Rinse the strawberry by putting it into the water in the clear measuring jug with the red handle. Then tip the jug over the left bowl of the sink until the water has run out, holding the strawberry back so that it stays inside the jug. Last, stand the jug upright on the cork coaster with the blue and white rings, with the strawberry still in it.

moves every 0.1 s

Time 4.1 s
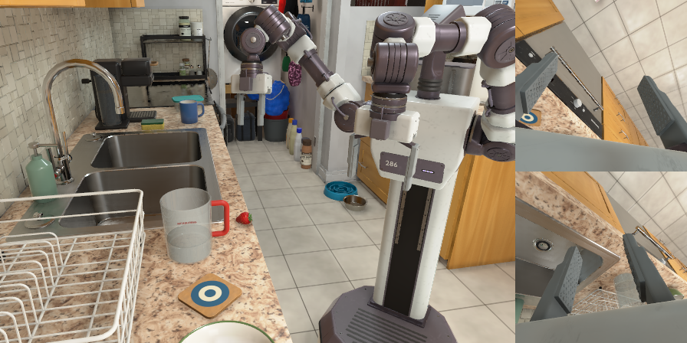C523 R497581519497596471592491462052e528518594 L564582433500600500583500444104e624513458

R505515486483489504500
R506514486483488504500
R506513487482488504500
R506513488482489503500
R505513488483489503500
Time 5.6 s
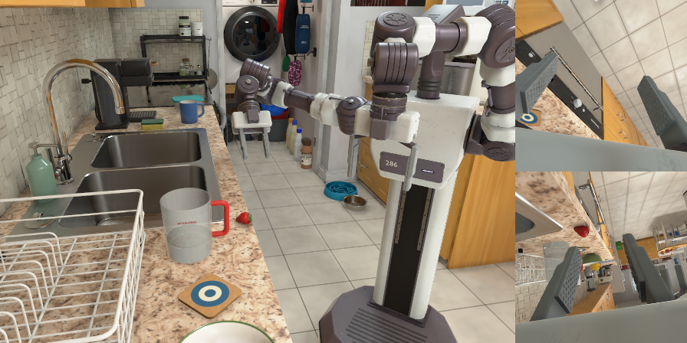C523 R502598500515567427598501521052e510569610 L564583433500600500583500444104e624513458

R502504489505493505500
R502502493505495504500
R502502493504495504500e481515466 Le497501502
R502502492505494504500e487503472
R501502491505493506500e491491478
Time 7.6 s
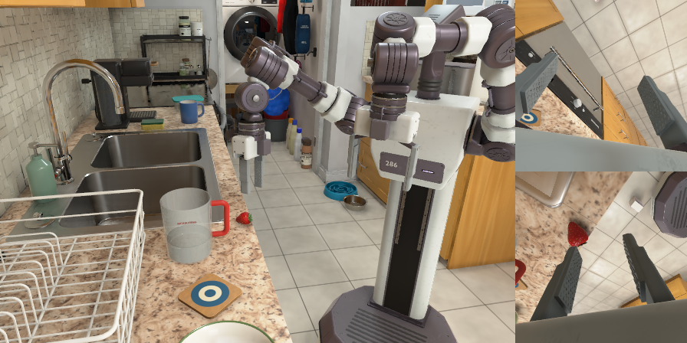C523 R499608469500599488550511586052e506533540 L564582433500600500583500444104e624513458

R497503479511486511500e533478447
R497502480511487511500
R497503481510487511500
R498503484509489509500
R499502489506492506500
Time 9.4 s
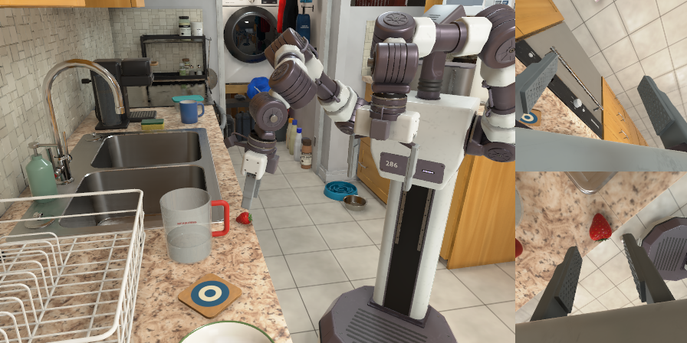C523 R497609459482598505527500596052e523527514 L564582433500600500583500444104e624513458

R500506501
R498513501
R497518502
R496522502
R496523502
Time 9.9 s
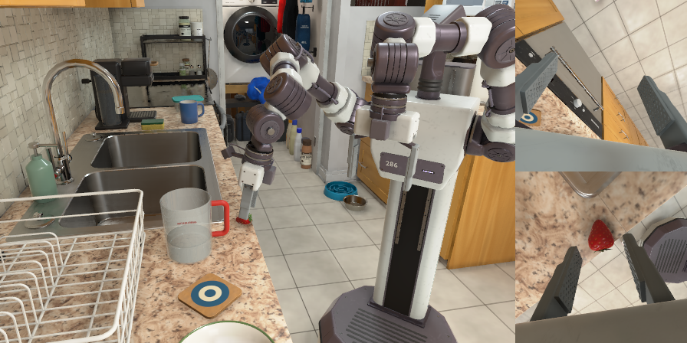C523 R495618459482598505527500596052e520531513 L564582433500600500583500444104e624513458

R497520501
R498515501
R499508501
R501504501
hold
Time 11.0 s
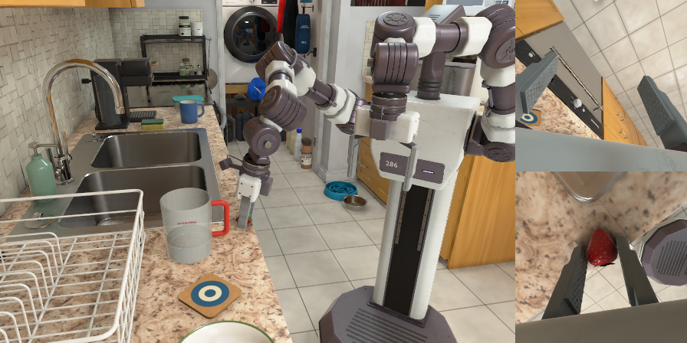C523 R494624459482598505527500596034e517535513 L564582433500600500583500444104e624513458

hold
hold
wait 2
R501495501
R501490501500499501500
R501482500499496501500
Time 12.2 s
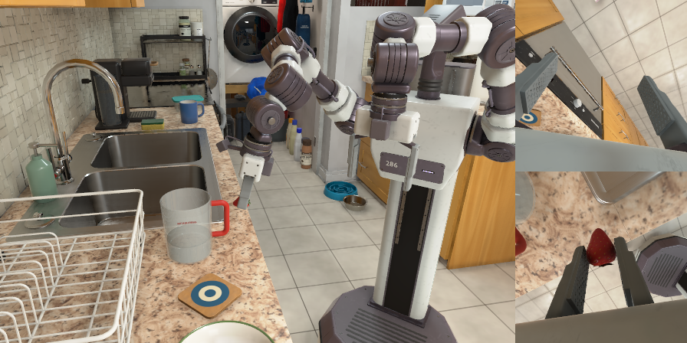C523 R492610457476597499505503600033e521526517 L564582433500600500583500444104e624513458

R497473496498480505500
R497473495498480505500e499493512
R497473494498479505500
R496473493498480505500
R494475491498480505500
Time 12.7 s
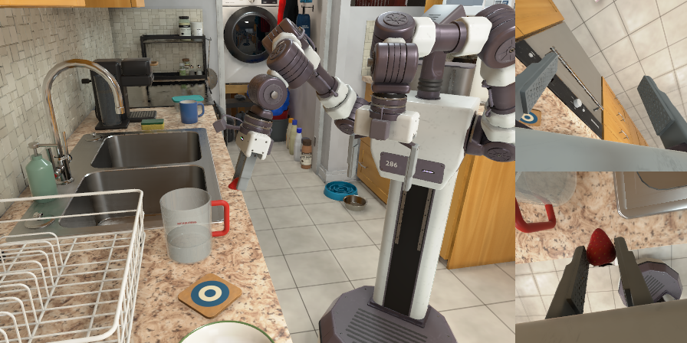C523 R490597455471595486470505595033e522521525 L564582433500600500583500444104e624513458

R491477488498480505500e497501505
R488480484498479505500e495505501
R485483481498480505500e494508497
R482484479498480505500e495509493
R481486477497480505500e494512489
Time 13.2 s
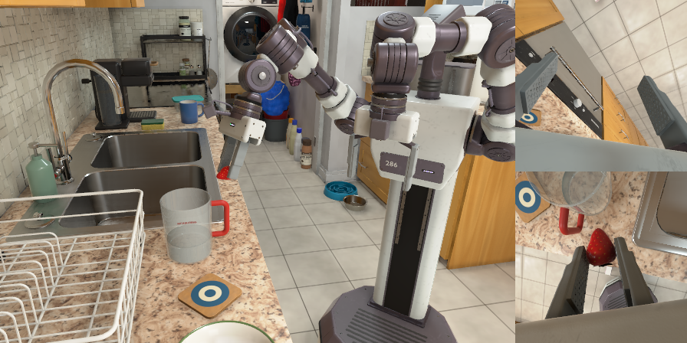C523 R483588447471592473440504580033e520522526 L564582433500600500583500444104e624513458

R476488472497479505500e495518481
R472493468498480505500e498524470
R469498466498481505500e502528458
R470501467498483505500
R477501475498488504500
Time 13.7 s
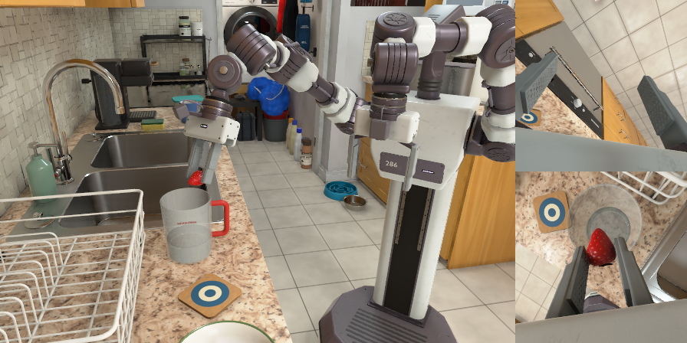C523 R469585432475589461417502556033e520532511 L564583433500600500583500444104e624513458

R486499483498492503500
R494497492499496502500
hold
hold
hold
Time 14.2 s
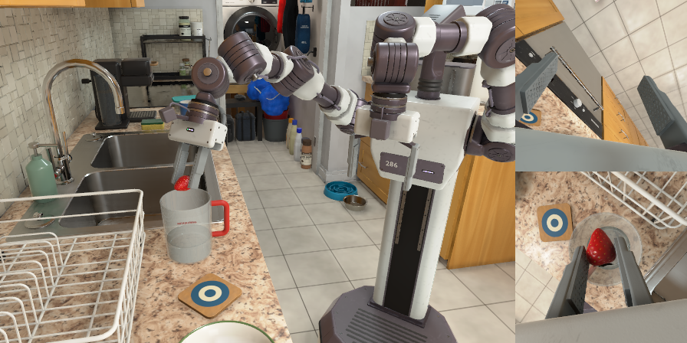C523 R464585427476588458413500549033e523537504 L564582433500600500583500444104e624513458

hold
hold
R503499502
R504499502
hold
hold
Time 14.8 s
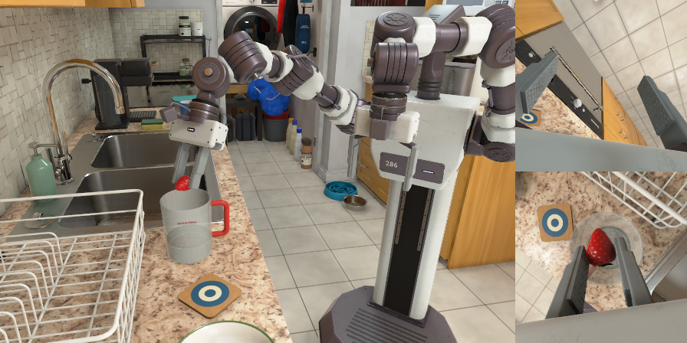C523 R465585427476587458413500549033e523536504 L564582433500600500583500444104e624513458

hold
R502505501
R501512500
R500523498
R499531496
R499536494
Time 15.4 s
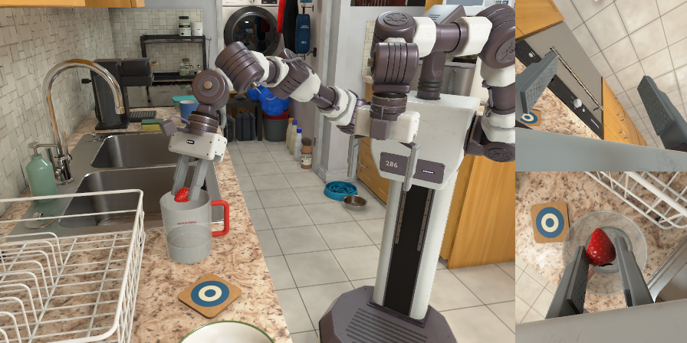C523 R464593426476588458413500549033e520539505 L564582433500600500583500444104e624513458

R498535495
R499529496
R500520497
R501512498e498516493
R502507500500500500510
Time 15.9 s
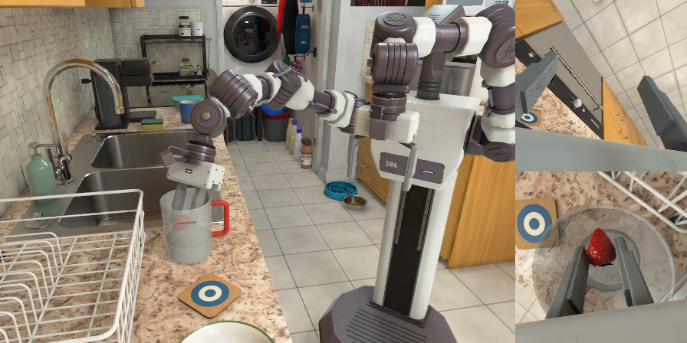C523 R462606423476587458413500549033e516546505 L564582433500600500583500444104e624513458

R502504501500500500500
R502501501
hold
hold
hold
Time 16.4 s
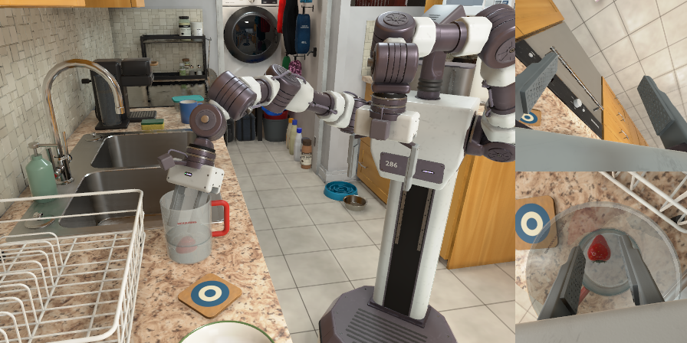C523 R462607423476588458413500549043e516548505 L564582433500600500583500444104e624513458

hold
hold
hold
hold
hold
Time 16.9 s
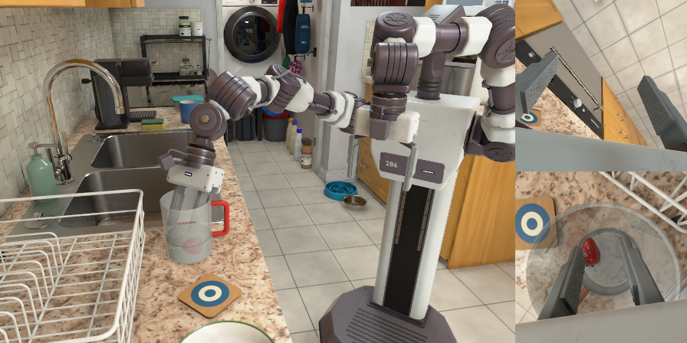C523 R462607423476588458413500549043e516548505 L564582433500600500583500444104e624513458

hold
hold
hold
hold
hold
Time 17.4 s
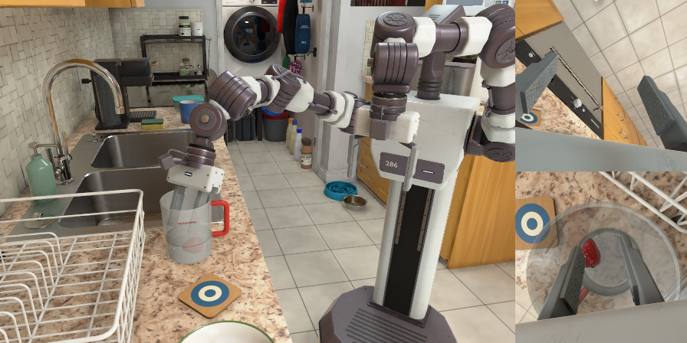C523 R462607423476588458413500549043e516548505 L564582433500600500583500444104e624513458

hold
hold
hold
hold
R502498502 L501500501500501501460
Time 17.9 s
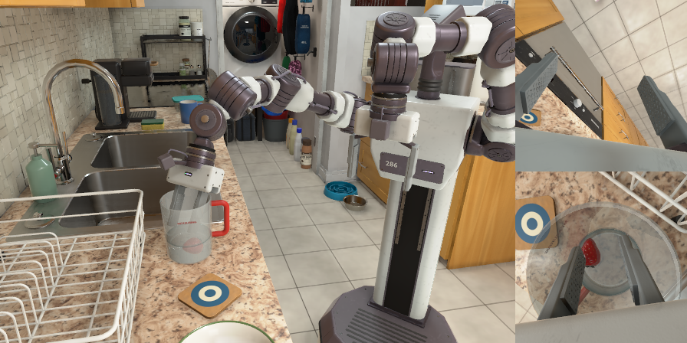C523 R462607423476588458413500549043e516548505 L564582433500600500583500444104e624513458

R503494502 L499502501499505502460
R504487504 L495504500497510503460
R506476506 L487507500495520506460
R506466509 L480510501493529509460
R507458512499499500500 L474512501491537512460
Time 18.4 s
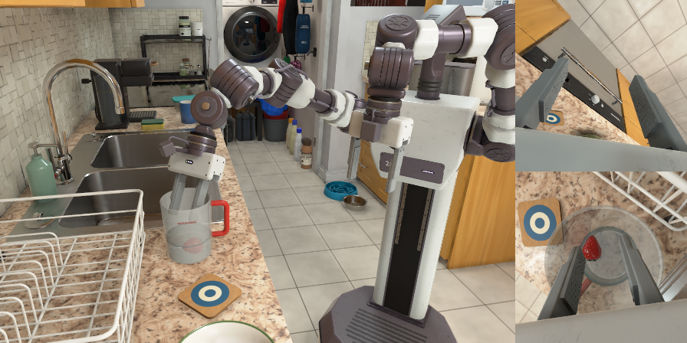C523 R463599425476587458413500549043e517543505 L559585433492600495566501425073e627513455

R507458516499498501500 L472513501490541513500e511504484
R504464525498495501500 L469514501489543513500
R502474532496492501500 L468514503487543513500
R498483540494489501500 L468513503484542512500
R497488545492486501500 L468513502481541512500
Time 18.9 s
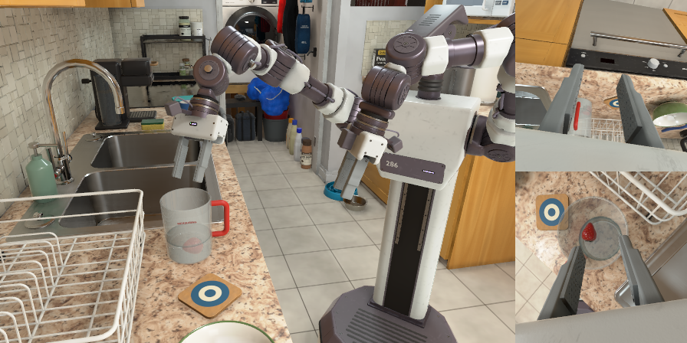C523 R464584437479585451409501540043e511534524 L544592434466594490502490401042e632515448

R496491547492486501500 L469513501479539511500e496506495
R495494546493487501474 L470513501476538511500
R493496546494488501500 L471512501474538510500
R490498546494489501500 L471512501474537510500
R488500546495489501500 L470512501472536510500
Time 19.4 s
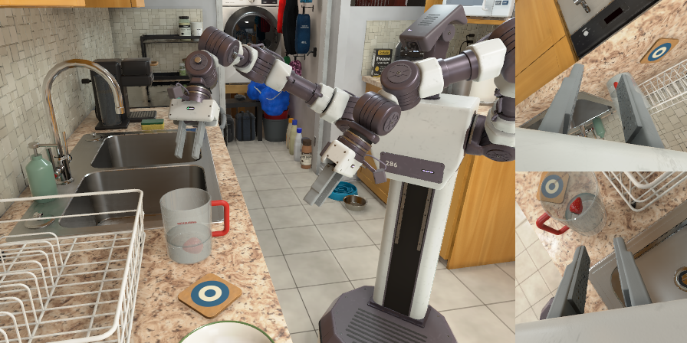C523 R460581459489578438402502520027e501539555 L528599435443581485449451430042e629519446

R488501546495490501500 L470512501470534509500e487520488
R488500546495490501500 L471512501467531508500e485525486
R488500547495491501500 L471511500465529508500e484529484
R488500546495490501500 L471510501463528509500e483529487
R489500546495490501500 L472510501463527509500e484532485
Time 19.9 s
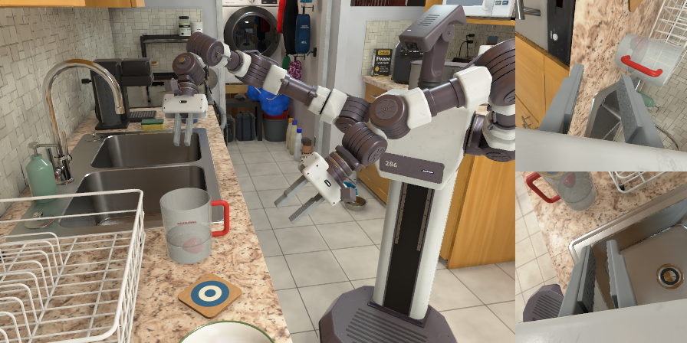C523 R453582482499571430400501503017e500546573 L513605435424562481437422499042e623529440

R489500544495491501500 L473510501462525508500e484533487
R490500541496492501500 L473508499460523507500e484536487
R493500532497493501500 L474506498459520507500e484535490
R496499523498495500500 L476504497458517507500e485538489
R499499512 L477502496456515507500e487543488
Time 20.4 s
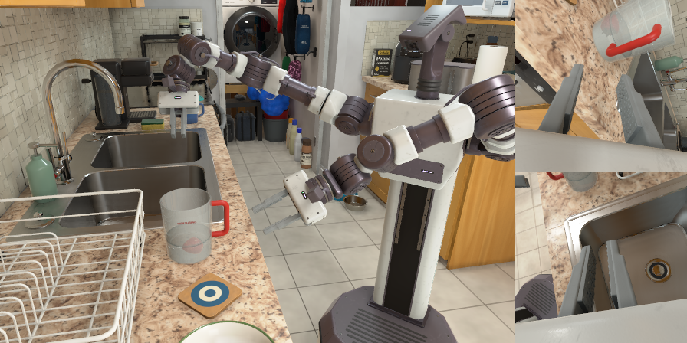C523 R448583500508566425401500489017e500547578 L499609435410538479458440568042e616545434

R501499505500499500500 L478501495456514507500e489546488
L480501496459512506500e491544491
R502499500 L483500497463511506500e490540495
L487500499472508505500e493533497
L492499499481506504500e496523498
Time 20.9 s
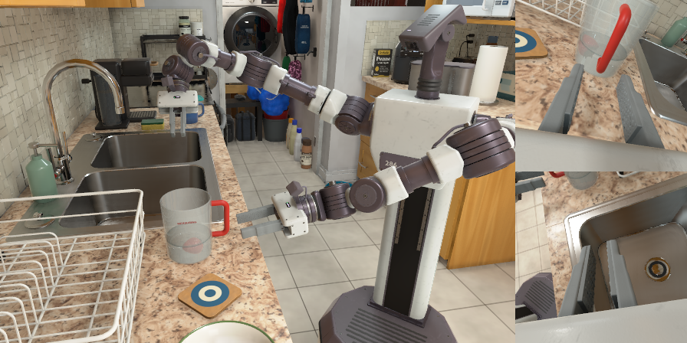C523 R448583501509566425401500488017e500547578 L489610433403515480478492597042e612564430

L497499501491503502500e497516499
hold
hold
L502499500500500500500
hold
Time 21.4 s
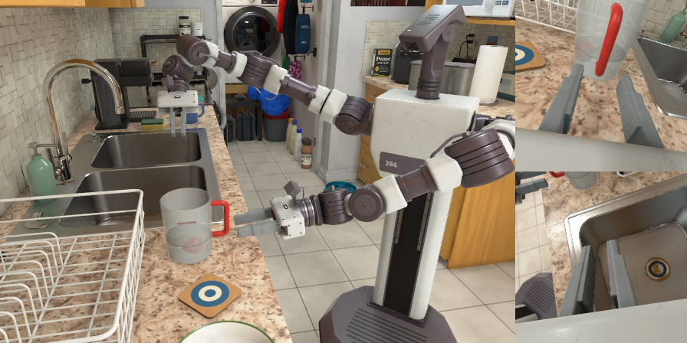C523 R448583501509566426401500488017e500547578 L488610433403512481481500598042e611567429

hold
R502499500
R502498499 L503498500
hold
hold
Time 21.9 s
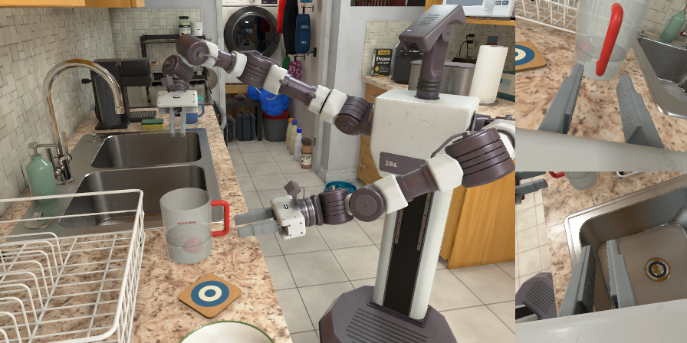C523 R448582501509566426401500488017e500546578 L488610433403512481481500598042e612567429

hold
hold
L499499500
L495500499
L489501498
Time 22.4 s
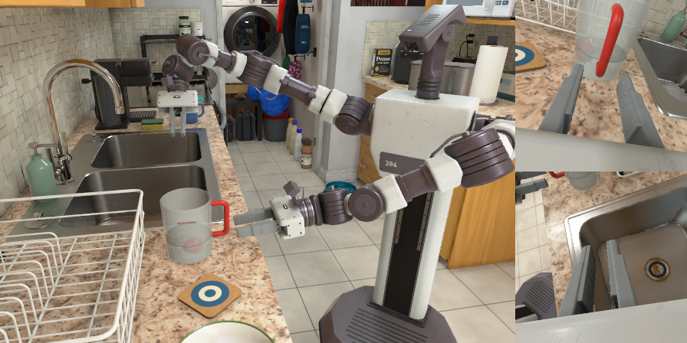C523 R448582501509566426401500488017e500546578 L487610432403512481481500598042e611567430

L483501498
L479501497
L478501497
L482501497e486518511
L487500498e490517508
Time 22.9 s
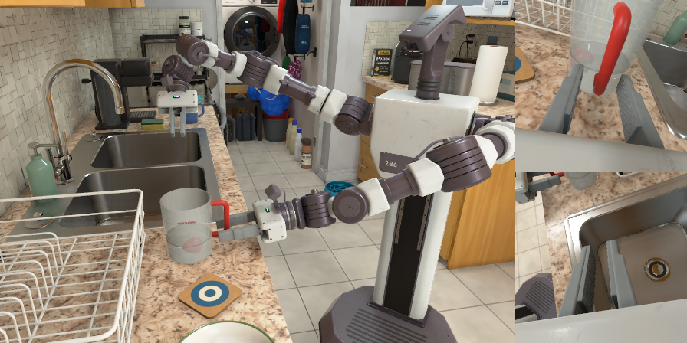C523 R448583501509566426401500489017e500546578 L477611431403512481481500598042e605573435

L493500497e494514505
L496499499
L499499500
hold
hold
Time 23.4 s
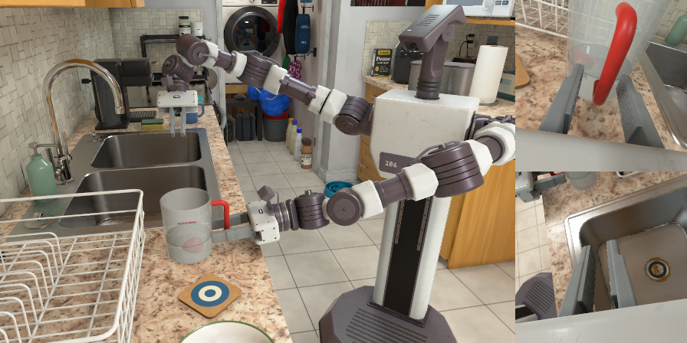C523 R448582501509566426401500488017e500546578 L474611430403512481481500598042e603576436

L502499500500500500460
L502499500500500500460
L502499500500500500460
hold
hold
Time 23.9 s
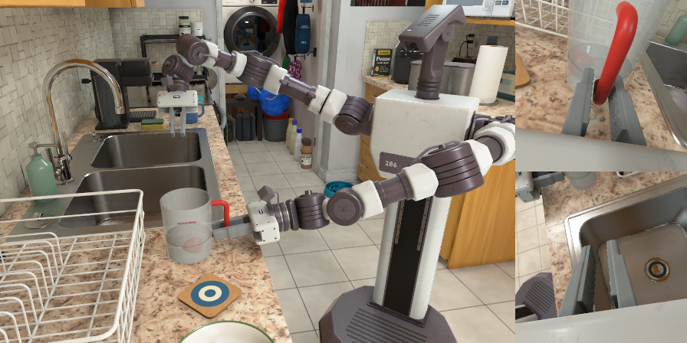C523 R448583501509566426401500488017e500546578 L474611430403512481481500598015e603576436

hold
hold
hold
hold
hold
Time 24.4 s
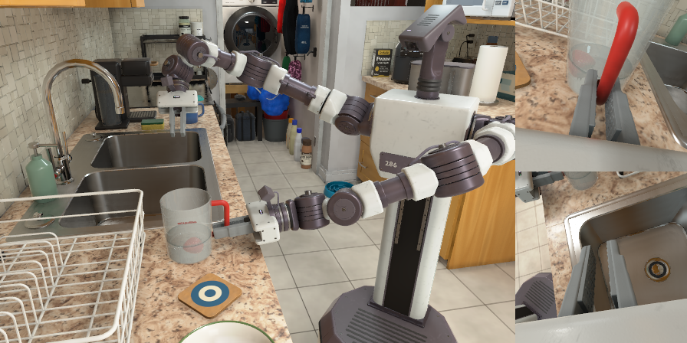C523 R448583501509566426401500488017e500546578 L474611430403512481481500598012e603576436

hold
hold
R502499499 L502495501
R502499498 L501491501
R503500495501500500500 L500484504498500501500
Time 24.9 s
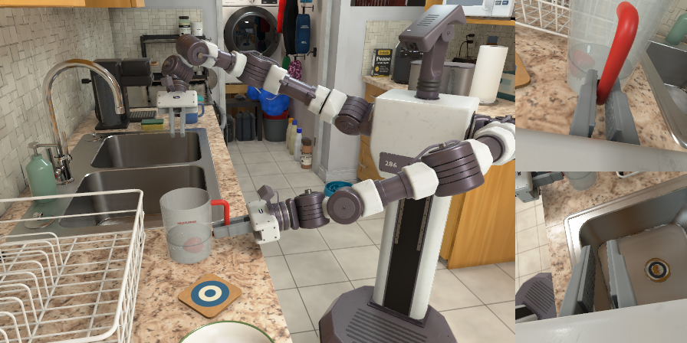C523 R448583500509566426401500488017e500546577 L474611430403513481481500598011e603575436

R503499494502500501500 L499479509497500501500
R504499492502500501500 L497478521494501501500
R503499491502500500500 L494480529491501500500
R503500490502500500500 L491485538488501500500
R502500490502500500500 L489488541486501499500
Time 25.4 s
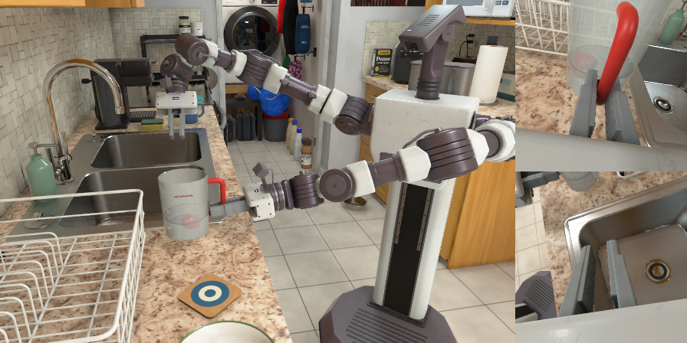C523 R448583496509569428401500488017e500545573 L471603440403512481482511598011e600568440

R503500489502500501500 L489492539484502499500e483500522
R503499490502500501500 L490493532482502499500e485506519
R504499489502500501500 L491495524481502499500e486512516
R503499489502501500500 L491496520480502498500e487511516
R503500490502501500500 L491497518480502498500e489514514
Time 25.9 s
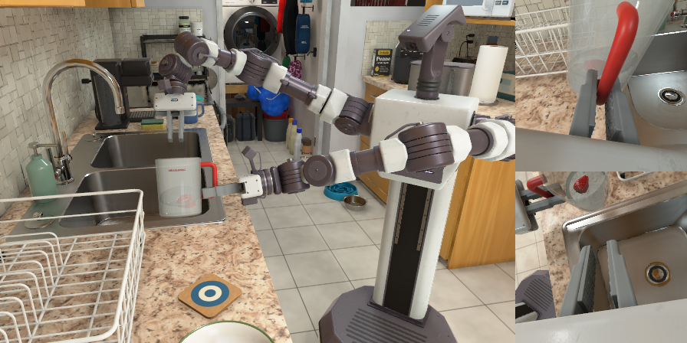C523 R448583491508571430401500488017e500543568 L465601455403510480486541590011e593569449

R503500491502500500500 L492496516480502498500e490513513
R503499491 L493498515481502498500e490513513
R503499491502500501500 L494496514483502499500e491510513
R503499494 L496497510488502499500e492507511
R503499497 L498497507492501500500e495507508
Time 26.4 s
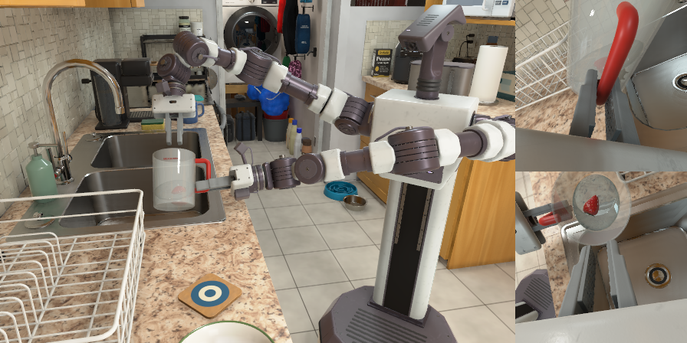C523 R448584486507574433401500489017e500542564 L461600462402509481491566575011e590573454

R503498499 Le496507505
L502498502498500501500
L502497500
hold
hold
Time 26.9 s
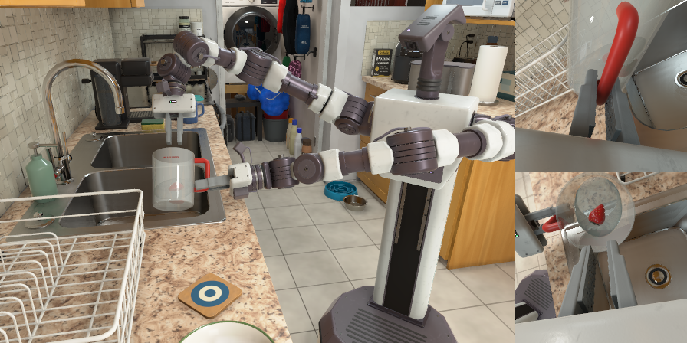C523 R449584486507574433401500489017e500542563 L461600463402509481492569572011e589573455

hold
hold
L503497501
hold
hold
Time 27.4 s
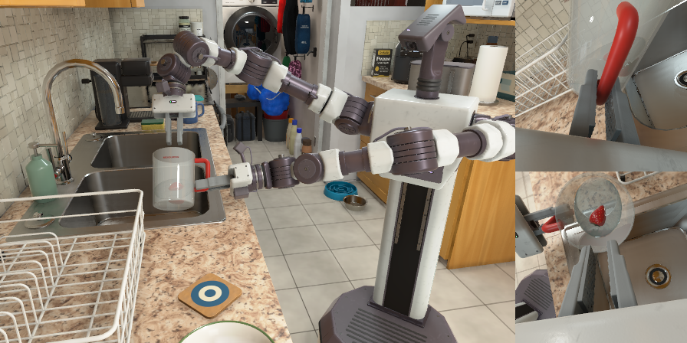C523 R449584486507574433401500489017e500542563 L461600463402509481492569572011e589573454

L502497500
hold
hold
hold
hold
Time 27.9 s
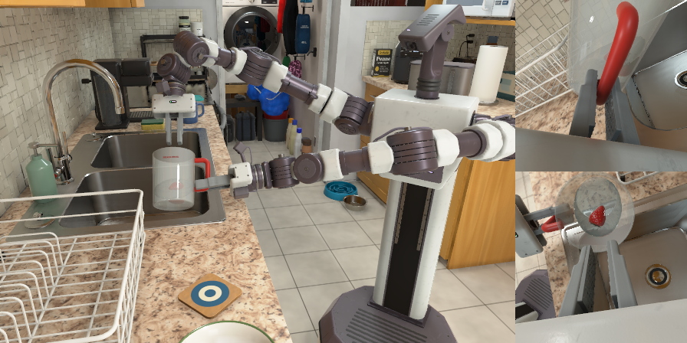C523 R449584486507574433401500489017e500542563 L461600463402509481492569572011e589573454

hold
hold
hold
hold
hold
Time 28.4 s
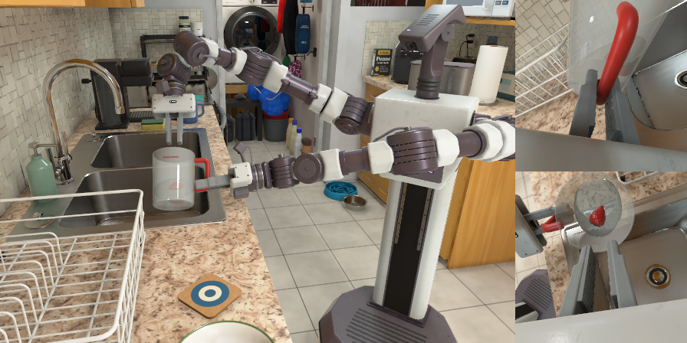C523 R449584486507574433401500489017e500542563 L461600463402509481492569572011e589573454

hold
hold
hold
hold
hold
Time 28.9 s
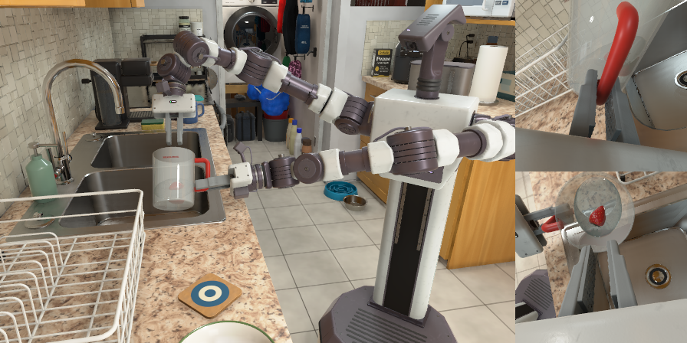C523 R449584486507574433401500489017e500542563 L461600463402509481492569572011e589573454

hold
hold
hold
hold
hold
